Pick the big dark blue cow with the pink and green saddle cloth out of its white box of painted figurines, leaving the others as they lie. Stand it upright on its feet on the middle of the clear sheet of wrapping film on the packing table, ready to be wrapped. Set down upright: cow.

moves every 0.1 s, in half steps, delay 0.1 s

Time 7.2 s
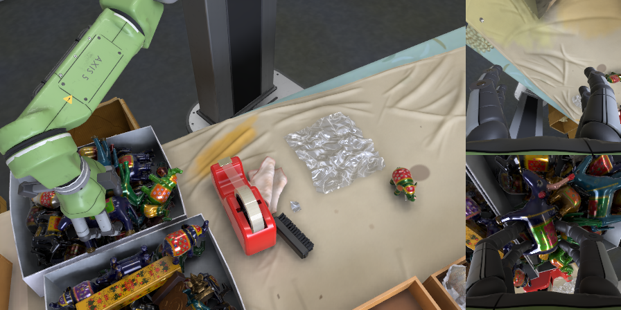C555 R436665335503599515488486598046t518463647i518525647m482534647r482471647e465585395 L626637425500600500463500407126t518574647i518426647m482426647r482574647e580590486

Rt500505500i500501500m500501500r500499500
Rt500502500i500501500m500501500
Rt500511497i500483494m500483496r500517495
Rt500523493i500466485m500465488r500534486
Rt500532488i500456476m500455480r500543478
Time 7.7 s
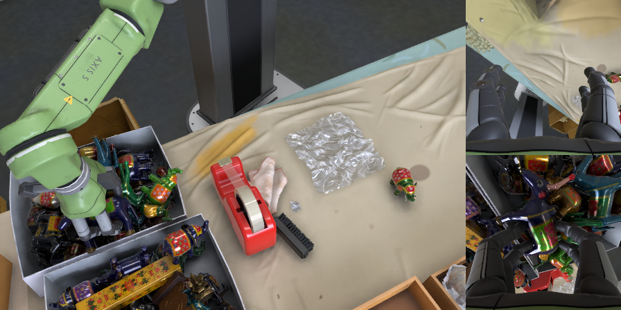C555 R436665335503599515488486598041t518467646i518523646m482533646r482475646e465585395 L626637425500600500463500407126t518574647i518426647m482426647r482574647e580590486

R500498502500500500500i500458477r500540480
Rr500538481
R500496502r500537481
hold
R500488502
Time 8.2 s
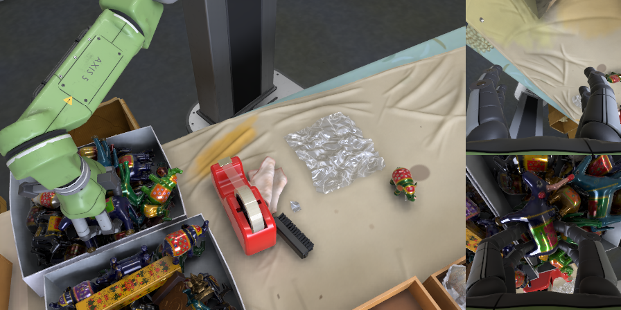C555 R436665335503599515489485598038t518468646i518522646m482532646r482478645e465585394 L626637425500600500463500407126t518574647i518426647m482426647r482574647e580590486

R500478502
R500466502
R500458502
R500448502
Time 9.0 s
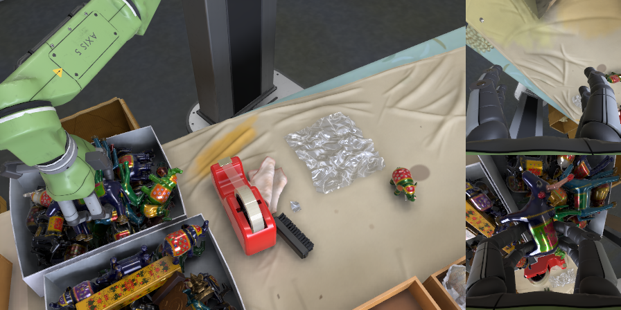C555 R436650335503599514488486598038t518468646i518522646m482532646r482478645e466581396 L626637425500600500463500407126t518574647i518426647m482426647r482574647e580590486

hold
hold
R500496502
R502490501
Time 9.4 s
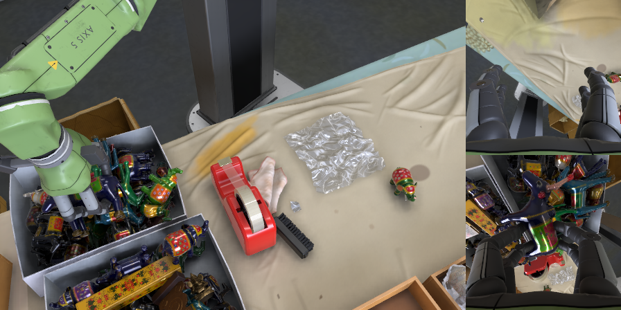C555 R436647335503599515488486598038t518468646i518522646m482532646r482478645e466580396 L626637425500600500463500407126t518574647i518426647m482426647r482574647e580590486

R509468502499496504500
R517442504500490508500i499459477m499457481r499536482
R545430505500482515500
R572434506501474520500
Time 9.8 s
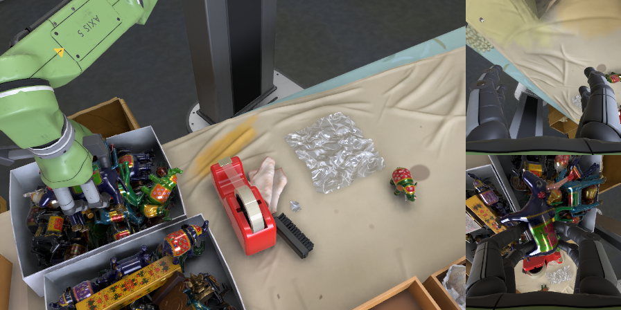C555 R438640335499599515485485598038t518468646i518522646m482532646r482478645e468578397 L626637425500600500463500407126t518574647i518426647m482426647r482574647e580590486

R590454506502470524500
R592470505500468525500
R592488505500468525500
R590494506500468525500e554502527 Le500502498
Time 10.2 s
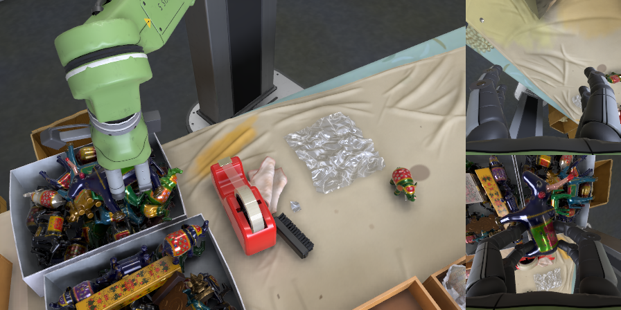C555 R455632336479597512467481593038t518468646i518522646m482532646r482478645e479577403 L626637425500600500463500407126t518574647i518426647m482426647r482574647e580590486

R589500508502468524500
R587500509502466524500
R589500510500466525500
R589500510500468525500
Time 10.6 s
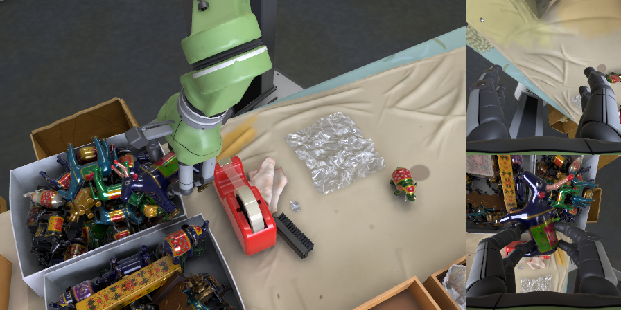C555 R473632336460591506450473582038t518468646i518522646m482532646r482478645e490578409 L626637425500600500463500407126t518574647i518426647m482426647r482574647e580590486

R588500515500468525500
R586500515500468525500
R587500517500468525500
R585502520500468525500
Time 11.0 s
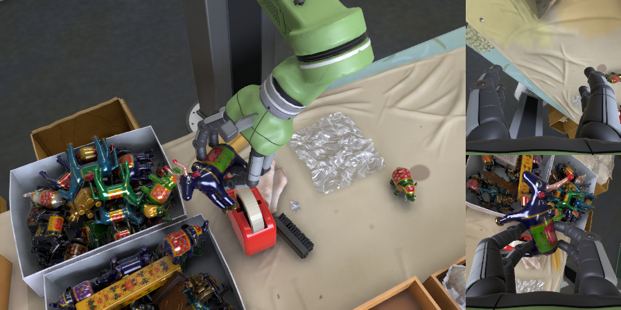C555 R491632338444582495439462569038t518468646i518522646m482532646r482478645e498580414 L626637425500600500463500407126t518574647i518426647m482426647r482574647e580590486

R585502524500468525500
R584502528500468525500i499459477m499457481r499536482
R582500531500468525500i499459477m499457481r499536482
R581500533500468525500i499459477m499457481r499536482
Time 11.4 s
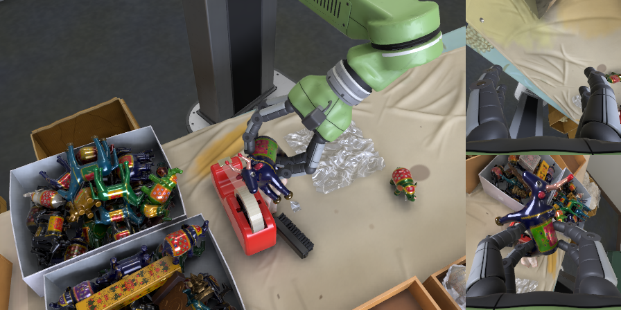C555 R508633342432571481432450554038t518468646i518522646m482532646r482478645e506580417 L626637425500600500463500407126t518574647i518426647m482426647r482574647e580590486

R578500540500468523500i499459477m499457481r499536482
R575502545500468523500i499459477m499457481r499536482
R569502553500468525500i499459477m499457481r499536482
R563502560500468525500i499459477m499457481r499536482
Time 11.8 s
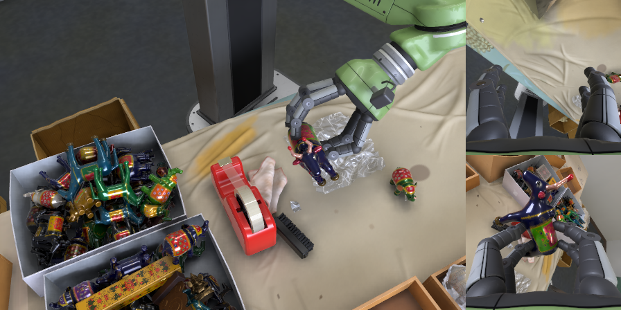C555 R522633349428560466431440540038t518468646i518522646m482532646r482478645e512581422 L626637425500600500463500407126t518574647i518426647m482426647r482574647e580590486

R553502569500468525500i499459477m498457481r498536482
R542502576500468525500i499459477m498457481r498536482e502512541
R531506581500468525500i498459477m498457481r498536482
R525514582500468525500i498459477m498457481r498536482
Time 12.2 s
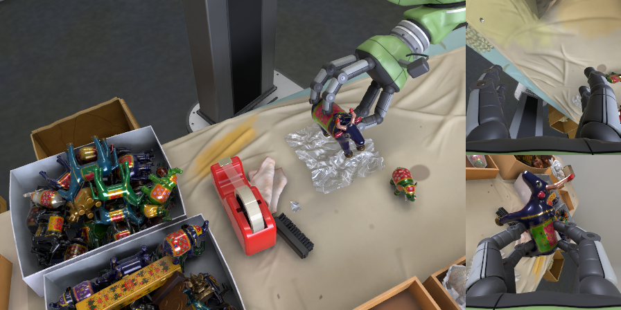C555 R535634364428545447437426523038t518468646i518522646m482531646r482478645e515582430 L626637425500600500463500407126t518574647i518426647m482426647r482574647e580590486

R522526579500470525500i498459477m498457481r498536482
R521540573501470527500i498459477m498457481r498536482e498528532 Le501498498
R518556563503470526500i498459477m498457481r498536482
R514572554502468524500i498459477m498457481r498536482
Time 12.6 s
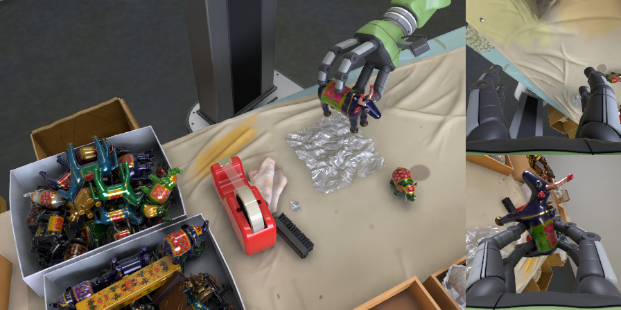C555 R540640379435533431448415509038t518467646i518522646m482531646r482478645e513585438 L626637425500600500463500407126t518574647i518426647m482426647r482574647e580590486

R509588543502470522500i498459477m498457481r498536482
R505604536501472520500i498459477m498457481r498536482
R504604524502480514500i498460477m498457481r498536482
R502594514502490508500i498460477m498457481r498536482
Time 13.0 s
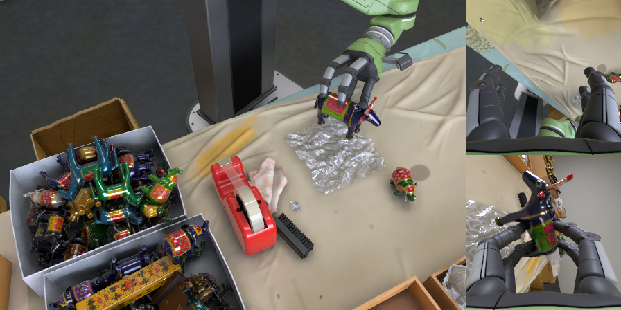C555 R543658387446523419462408499038t518467646i518522646m482531646r482478645e516595442 L626637425500600500463500407126t518574647i518426647m482426647r482574647e580590486

R500572506500496502500i498460477m498457481r498536482
R499552502i498460477m498457481r498536482
R499528502i498460477m498457481r498536482
Ri498460477m498457481r498536482
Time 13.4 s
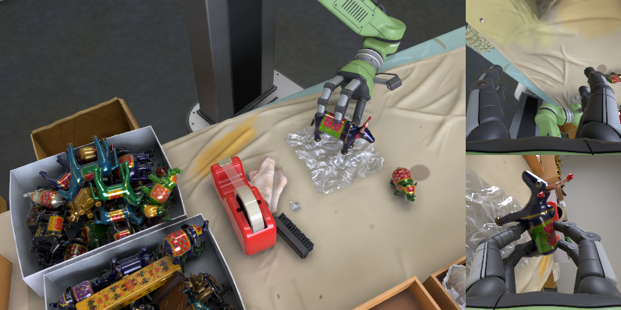C555 R543672388448521417464407499038t518467646i518522646m482531646r482478645e524601443 L626637425500600500463499407126t518574647i518426647m482426647r482574647e580590486

Ri498460477m498457481r498536482
Ri498460478m498457482r498536483
Ri498460478m498457482r498536483
R500498500i498460477m498457481r498536482
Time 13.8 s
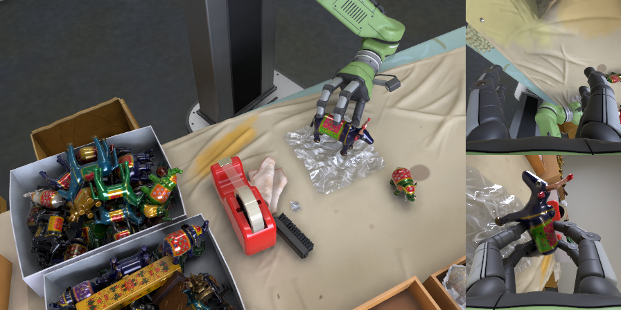C555 R543673388448522417464407498038t518467646i518522646m482531646r482478646e524602443 L626637425500600500463499407126t518574647i518426647m482426647r482574647e580590486

Ri498460477m498457481r498536482
Ri498460477m498457481r498536482
R498500500i498460477m498457481r498536482
R498506500i498460478m498457482r498536483
R498510500i498460478m498457482r497536483
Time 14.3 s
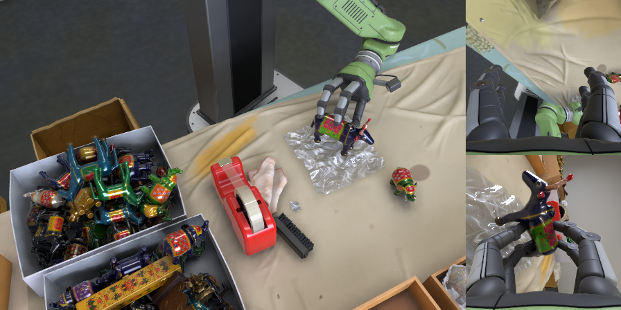C555 R543673388448522417464407498038t518467646i518521646m482531646r482478646e525602443 L626637425500600500463499407126t518574647i518426647m482426647r482574647e580590486

R499510502i498460477m497457481r497536482
R500510502i498460477m497458481r497536482
R498510500i498460478m497458482r497536483
R498510500i497460478m497458482r497536483
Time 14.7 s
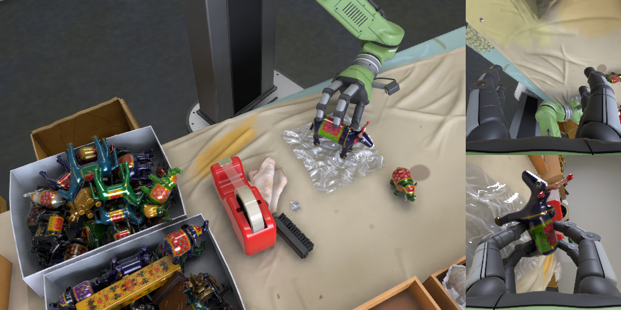C555 R543676388448522417464407498038t518467646i518521646m482531646r482477646e527602443 L626637425500600500463499407126t518574647i518426647m482426647r482574647e580590486

R498510500i497460478m497458482r497536483
R498498500t501532488i500458477m500456481r500539479
hold
hold
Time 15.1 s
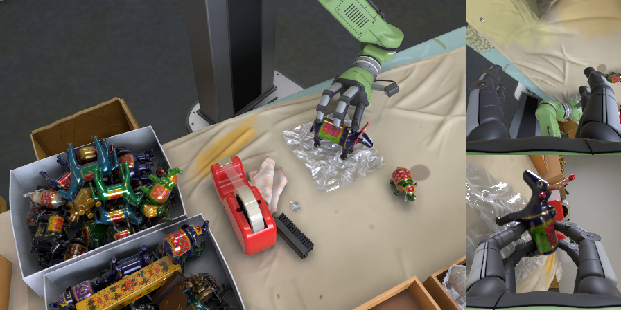C555 R544677388448522417463407499038t518468646i518522646m482532646r482478646e528603443 L626637426500600499463499407126t518574647i518426647m482426647r482574647e580590486

hold
hold
hold
hold
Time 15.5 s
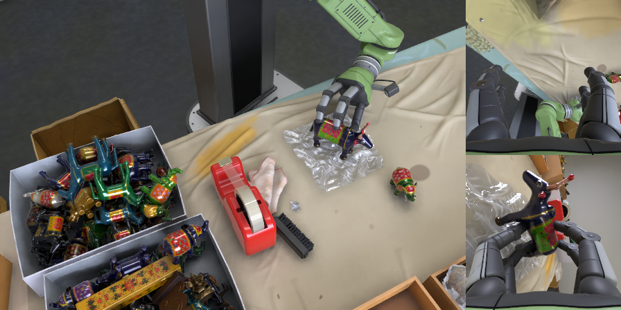C555 R543676388448522417463407498038t518468646i518522646m482532646r482478646e528603443 L626637425500600500463499407126t518574647i518426647m482426647r482574647e580590486

hold
hold
hold
hold
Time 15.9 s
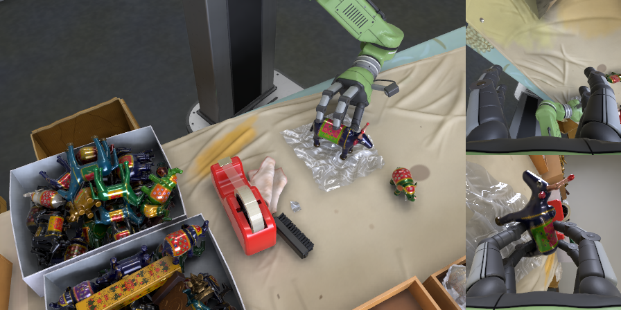C555 R543676388448522417463407498038t518468646i518522646m482532646r482478646e528603443 L626637425500600500463499407126t518574647i518426647m482426647r482574647e580590486

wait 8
Rt500506498i500482493m500482495r500515494
Rt500489500i500510500m500513500r500490500
Rt500485499m500514500r500491499
Rt500485500i500511500m500516501r500491499
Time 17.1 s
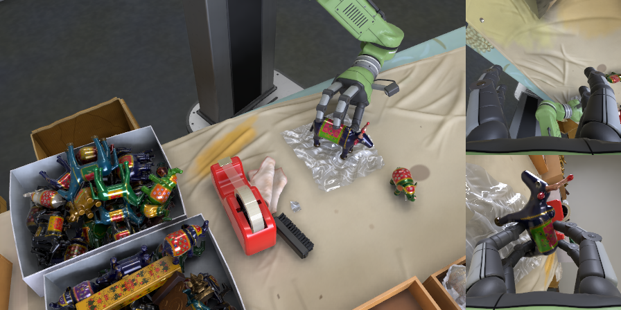C555 R543676388448522417463407498046t518462646i518524646m482535646r482474646e528603443 L626637425500600500463499407126t518574647i518426647m482426647r482574647e580590486

Rt500495500i500507500m500507500r500493500
Rt500507501i500501501m500498500r500499501
Rt501513501m500494500r500502501
Rt501517500i500497501m500494500
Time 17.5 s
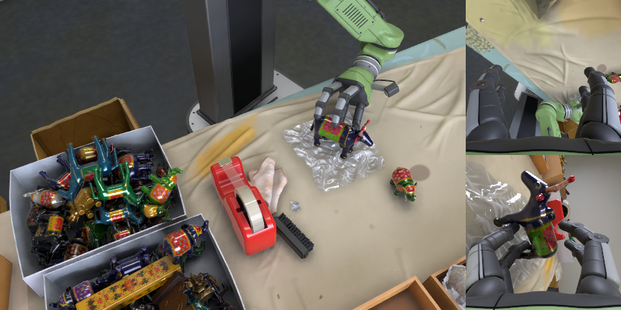C555 R543676388448522417464407498060t518457646i518533646m482544646r482467646e528603443 L626637425500600500463499407126t518574647i518426647m482426647r482574647e580590486

Rt500505500i500498500
Rt500498500i500499500
Rt500494499
Rt500493499r500501500
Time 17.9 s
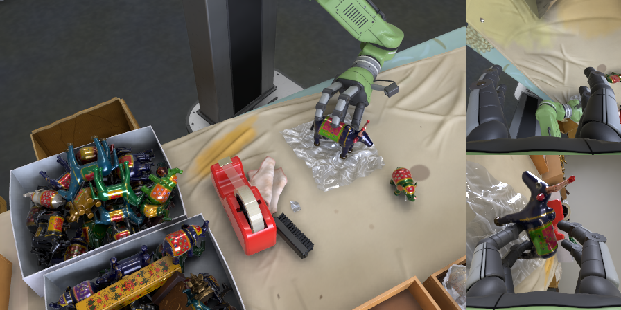C555 R543677388448522417464407498052t518463647i518531647m482540646r482470646e528603443 L626637425500600500463499407126t518574647i518426647m482426647r482574647e580590486

Rt500493499
Rt500496500
Rt500501501
R498500499t501506502
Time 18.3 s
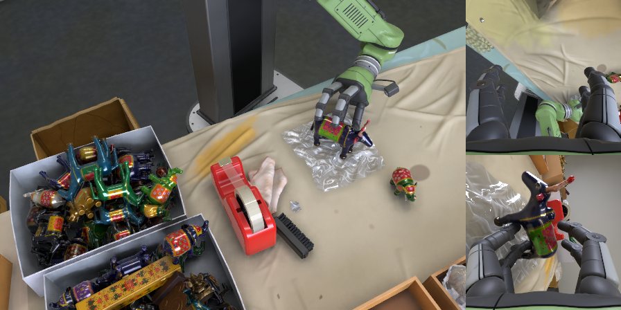C555 R543676388448522417464407498058t518456646i518531647m482540646r482470646e528603443 L626637425500600500463499407126t518574647i518426647m482426647r482574647e580590486

Rt500508501
hold
Rt500502499
Rt500498499
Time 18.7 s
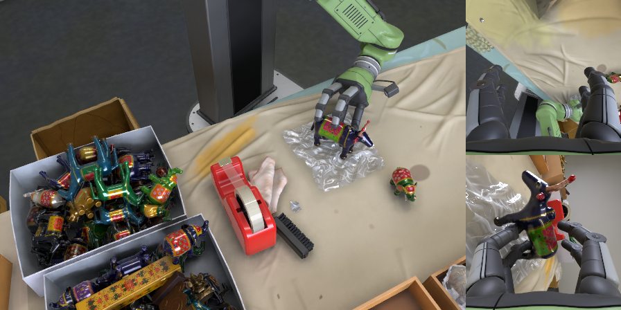C555 R543677388448522417464407498051t518464647i518531647m482540646r482470646e528603443 L626637425500600500463499407126t518574647i518426647m482426647r482574647e580590486

R499498502t500496499
R503494512e497502505
R509490520t500499500r500500501e496502509
R519486532e503498514
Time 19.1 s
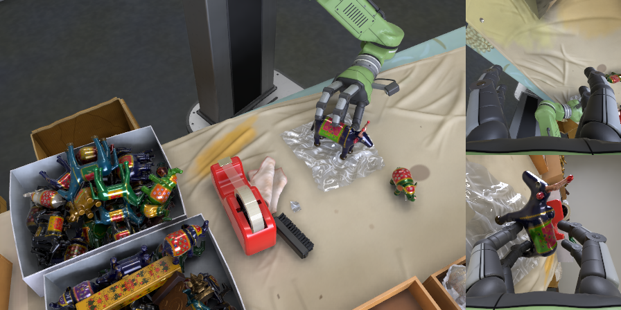C555 R544676389448522417464407498055t518460646i518531647m482540646r482470646e527603443 L626637425500600500463499407126t518574647i518426647m482426647r482574647e580590486

R523480542e508496516
R525464543r500501500e496496517
R522448540
R518440530
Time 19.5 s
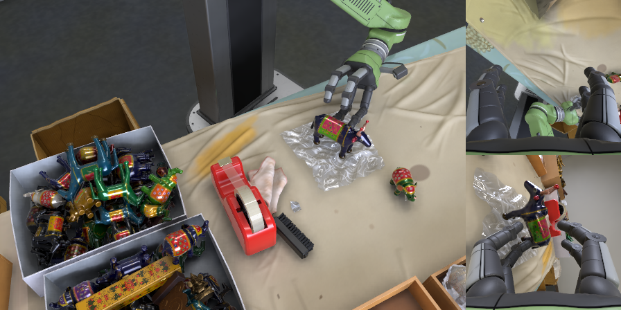C555 R549671397448522417463407498054t518461646i518531647m482540646r482470647e527603446 L626637425500600500463499407126t518574647i518426647m482426647r482574647e580590486

R510440522i500501500
R506448517
R505460513
R504476507
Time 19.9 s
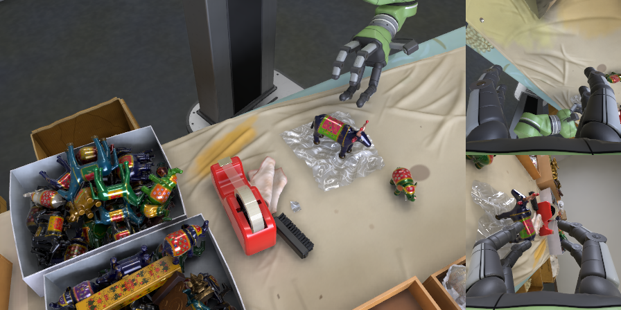C555 R552660402449523417463407497055t518461646i518531647m482540646r482470647e524598448 L626637425500600500463499407126t518574647i518426647m482426647r482574647e580590486

hold
hold
hold
hold
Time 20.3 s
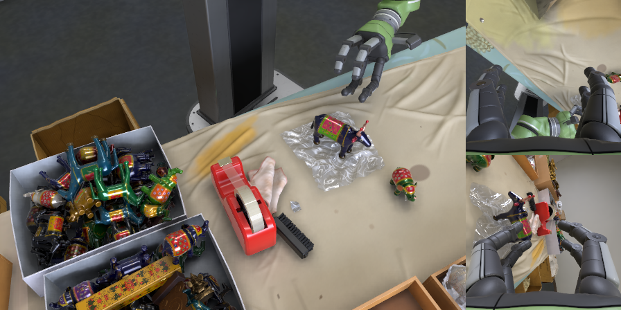C555 R552658402448522417464407498055t518461646i518531647m482540646r482470647e524596449 L626637425500600500463499407126t518574647i518426647m482426647r482574647e580590486

hold
hold
hold
hold
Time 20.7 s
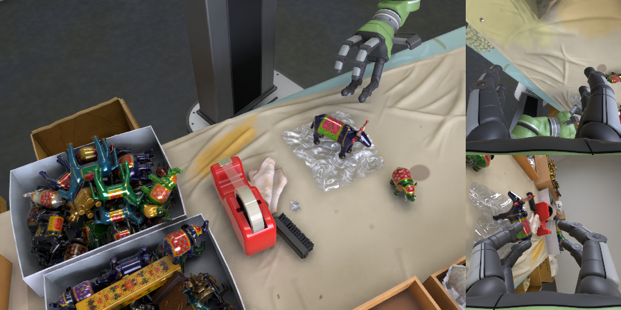C555 R552658402448522417464407498055t518461646i518531647m482540646r482470647e524596449 L626637425500600500463499407126t518574647i518426647m482426647r482574647e580590486

hold
hold
hold
hold
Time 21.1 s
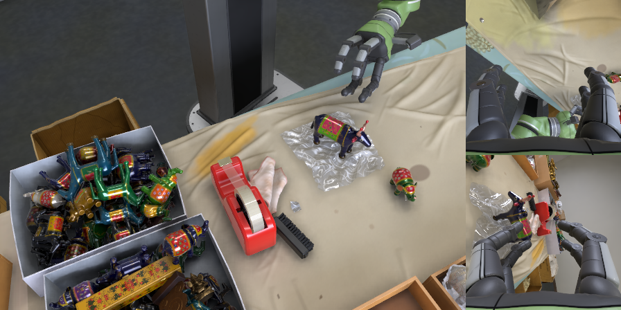C555 R552658402448522417464407498055t518461646i518531647m482540646r482470647e524596449 L626637425500600500463499407126t518574647i518426647m482426647r482574647e580590486

done
